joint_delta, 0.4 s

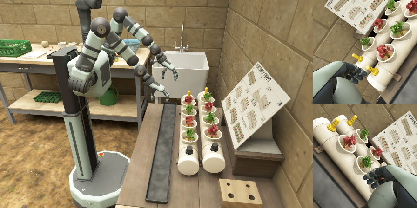R joints 160 -7 24 127 18 5 18, 472 -92 202, 5 -2 -100, 100 2 5, 70, tips 12 -2 104, 18 81 105, 3 80 105, -11 81 103. L joints 162 -2 11 117 4 -7 2, 509 126 244, 1 0 -100, -99 13 -1, 70, tips 12 2 105, 18 -80 106, 4 -81 106, -10 -81 102. Torso joints 708. Base. Camera 593 -1178 796, -11 86 -50, 99 13 0

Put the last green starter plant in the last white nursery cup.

R487505545561554553549501t500500500i500500500m500500500r500500500 L509489509518515510535499t500499500i500501500m500500500r500501500 B500500500
